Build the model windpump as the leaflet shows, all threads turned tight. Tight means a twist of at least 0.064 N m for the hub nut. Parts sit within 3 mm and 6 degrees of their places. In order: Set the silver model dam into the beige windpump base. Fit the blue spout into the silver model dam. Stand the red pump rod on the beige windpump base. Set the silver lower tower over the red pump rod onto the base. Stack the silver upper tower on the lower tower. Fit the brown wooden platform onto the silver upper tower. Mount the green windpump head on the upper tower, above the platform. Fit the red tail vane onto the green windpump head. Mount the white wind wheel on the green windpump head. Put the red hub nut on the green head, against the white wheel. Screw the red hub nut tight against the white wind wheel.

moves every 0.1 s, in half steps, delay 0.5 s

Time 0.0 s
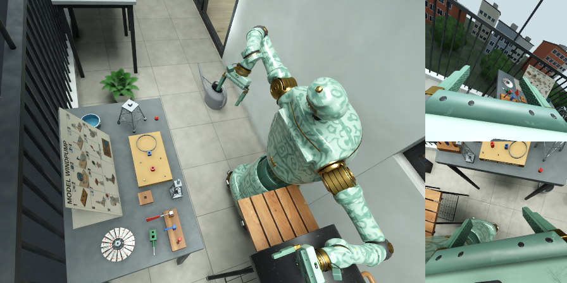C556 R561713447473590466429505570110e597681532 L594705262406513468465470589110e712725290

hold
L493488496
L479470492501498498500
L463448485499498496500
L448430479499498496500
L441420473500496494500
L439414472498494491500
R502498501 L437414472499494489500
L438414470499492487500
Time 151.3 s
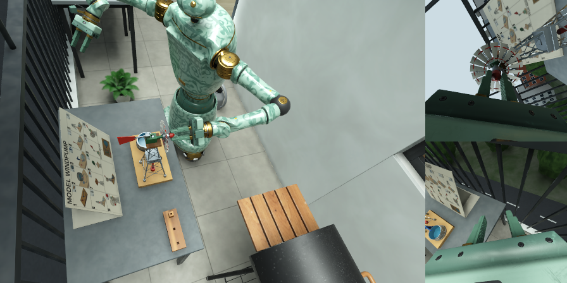C556 R389709485463570439415500552044e400691587 L500709384405500470520574436020e618697432

L500500500403500471500
L500500500403500469500
Re500500500 L500500500403500469500e500516502
L500500500401500469500
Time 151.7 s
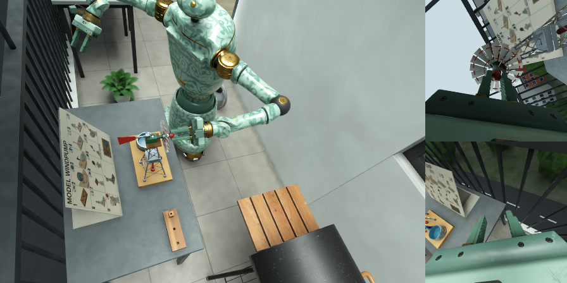C556 R389709485463570439415500552044e400691587 L500709384405500470521571433020e618697432

L500498500401500469500
L502498502403500469500
L502498502403500469500
L500498500401500469500
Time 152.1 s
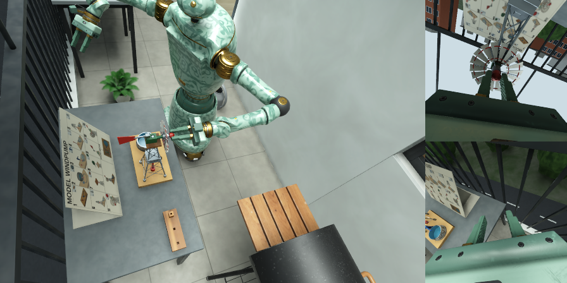C556 R389709485463570439415500552044e400691587 L500709384405500470530504405020e618698432

L500498500401500469500
L500500500403500469500
L500498502403500471500
L500498502403500471500
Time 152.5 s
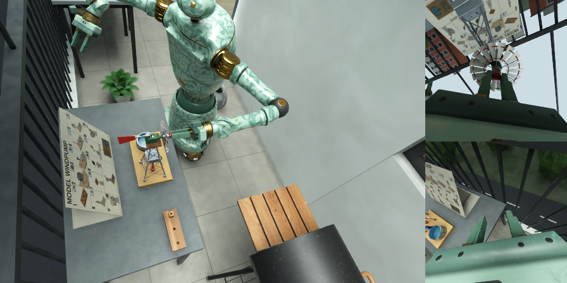C556 R389709485463570439415500552044e400691587 L500709384405500470522433429020e618701432

L500498500401500469500
L502498500401500469500
L502498502403500471500
L500498502403500471500
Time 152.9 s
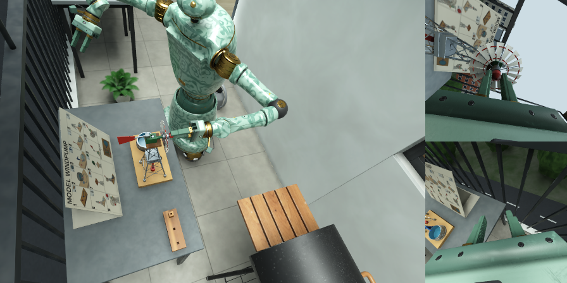C556 R389709485463570439415500552044e400691587 L500709384405500470501400494020e618703432

L500498500403500469500
L500498500409500472510
L500498502444500482509
L500498502480500493500
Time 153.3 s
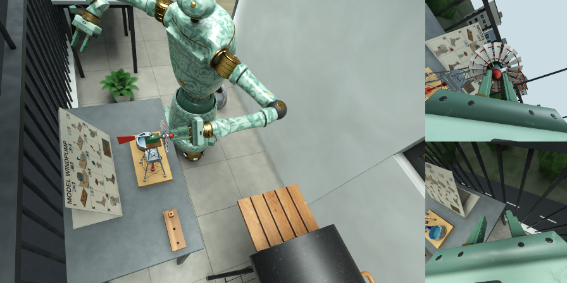C556 R389709485463570439415500552044e400691587 L500709384405500470480425563020e618706433

hold
hold
hold
L502500500541500515500
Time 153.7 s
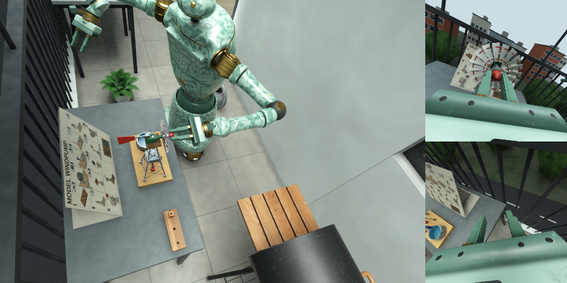C556 R389709485463570439415500552044e400691587 L500709384405500470470486594030e618707433

L502500500580500526500
L500498500595500529500
L500498502597500531500
L500498502597500531500
L502500502595500529500
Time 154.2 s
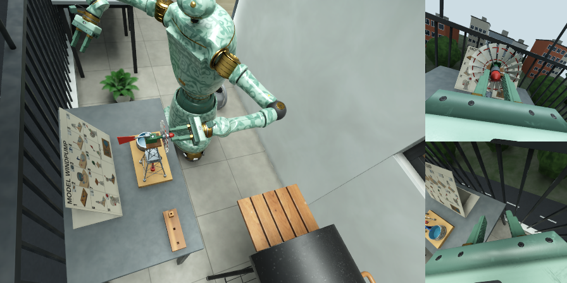C556 R389709485463570439415500552044e400691587 L500709384405500470470490595029e618707433

L500500500595500529500
L500498500595500529500
L500498500595500529500
L502500502595500529500
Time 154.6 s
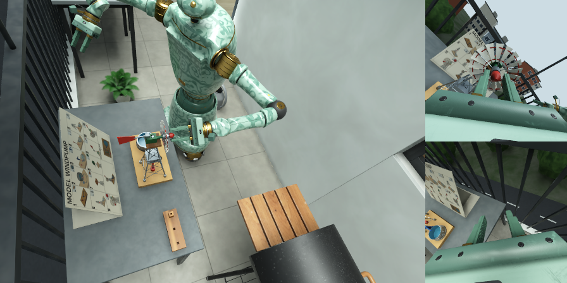C556 R389709485463570439415500552044e400691587 L500709384405500470479429567029e618706433

L502500502595500529500
L500498502595500531500
L500498500595500529500
L500498500595500529500
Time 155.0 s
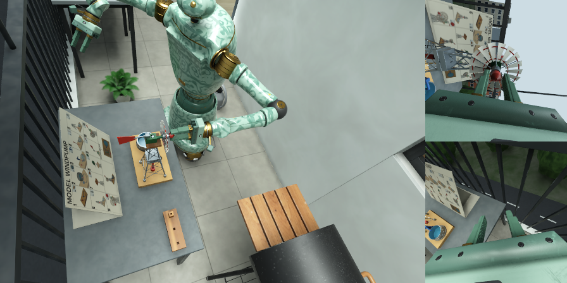C556 R389709485463570439415500552044e400691587 L500709384405500470499400502029e618704432

L500500502595500529500
L500498502595500529500
L500498500595500529500
L502498500595498531500
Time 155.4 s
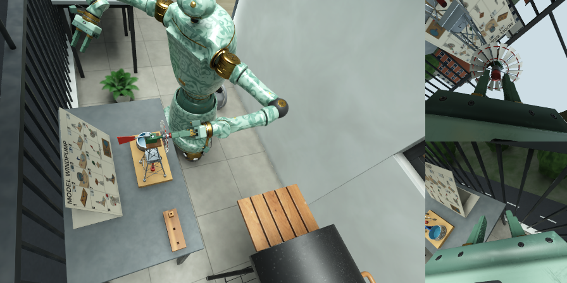C556 R389709485463570439415500552044e400691587 L500709384405500470520426436029e618702432

L502500502595498531500
L500500502595500529500
L500498500595502529500
L500498500595500531500
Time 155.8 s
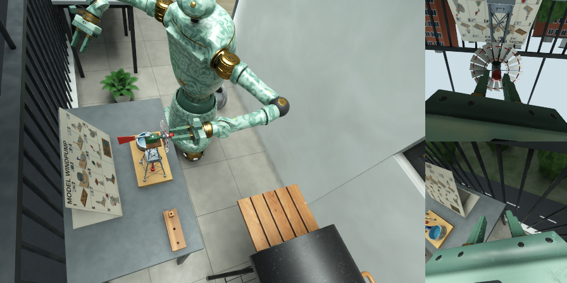C556 R389709485463570439415500552044e400691587 L500709384405500470530492405029e618699432

L500500502595500531500
L500500502589500529500
L502498500556500518500
hold
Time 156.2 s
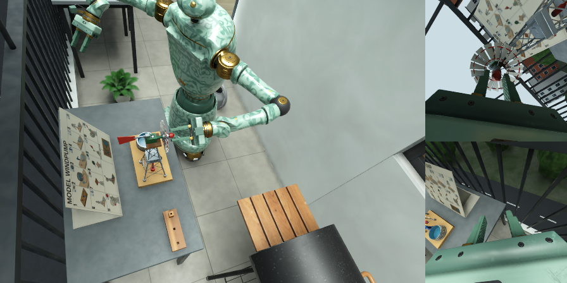C556 R389709485463570439415500552044e400691587 L500709384405500470524563426029e618697432

hold
L500500502500500500486
hold
hold
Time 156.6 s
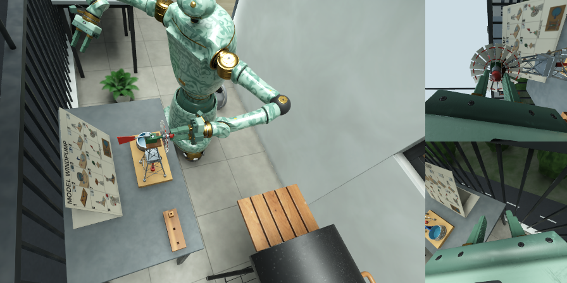C556 R389709485463570439415500552044e400691587 L500709384405500470504599485029e617695431

hold
hold
hold
L500498500457500486500e504508501
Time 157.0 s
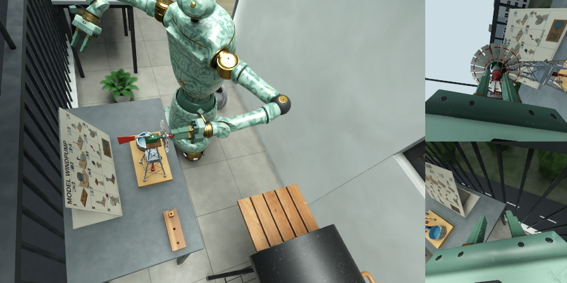C556 R389709485463570439415500552044e400691587 L500709384405500470501600494020e617695431

L500498500413500471500
L500498500399500468500
L500500502397500468500
L500500500397500468500
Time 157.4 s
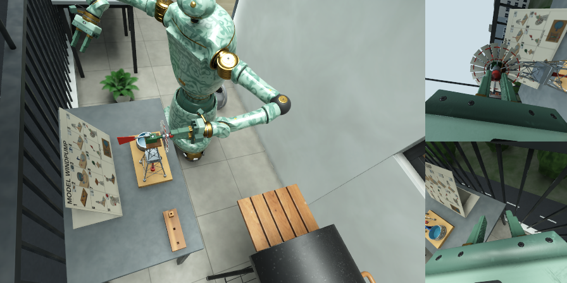C556 R389709485463570439415500552044e400691587 L500709384405499470501600494020e617695431

L500498500397500468500e502512500
L500498500397500468500
L500498502397500468500
L502500502396500466500
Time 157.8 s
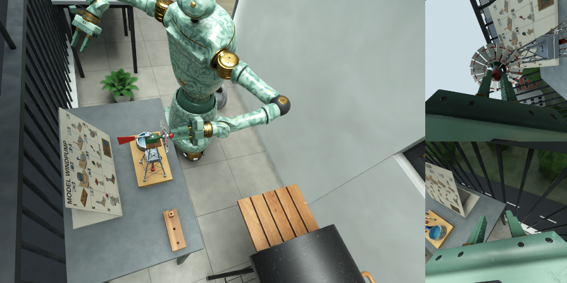C556 R389709485463570439415500552044e400691587 L500709384405500470519577439020e617696431

L502500500396500466500
L500498500399500468500
L500498500399500468500
L500498502397500468500
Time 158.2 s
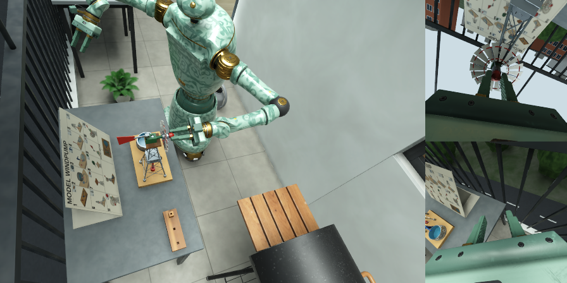C556 R389709484463570439415500552044e400691587 L500709384405499470530506405020e617698431

L500500502397500468500
L500498500397500468500
L500498500397500470500
L500498500397500470500
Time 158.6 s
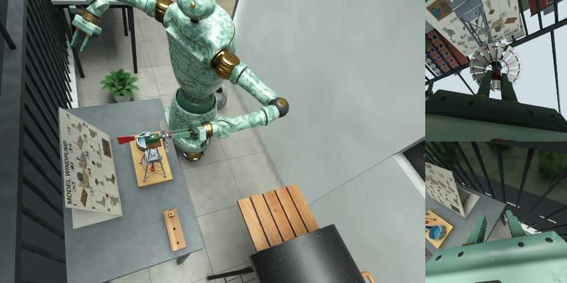C556 R389709485463570439415500552044e400691587 L500709384405500470521432430020e618700432

L502498500399500468500
L500500502399500468500
L500500502397500468500
L500498500397500468500
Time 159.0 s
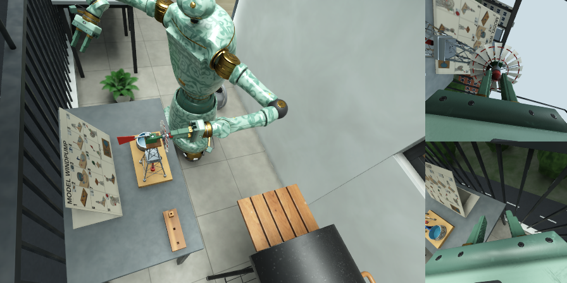C556 R389709485463570439415500552044e400691587 L500709384405500470500400500020e618703432

L500498500405500471510
L500498500442500482508
hold
L500500502498500498500
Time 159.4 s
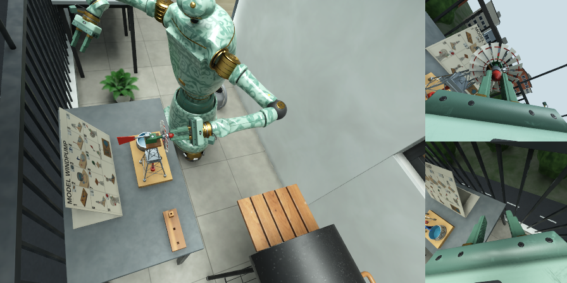C556 R389709485463570439415500552044e400691587 L500709384405500470478431569020e618706432

hold
hold
hold
L502498500541500515500
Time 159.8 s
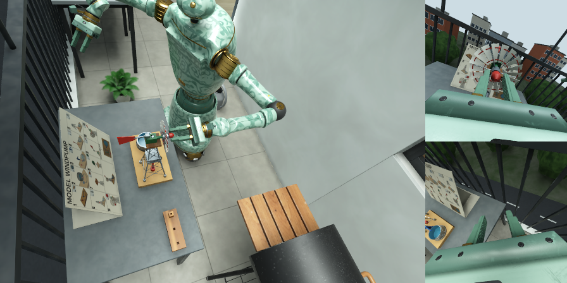C556 R389709485463570439415500552044e400691587 L500709384405500470470482594028e618707432

L502498500582500526500
L500498502597500531500
L500500502597500531500
L502498500595500531500
L500500500595500529500
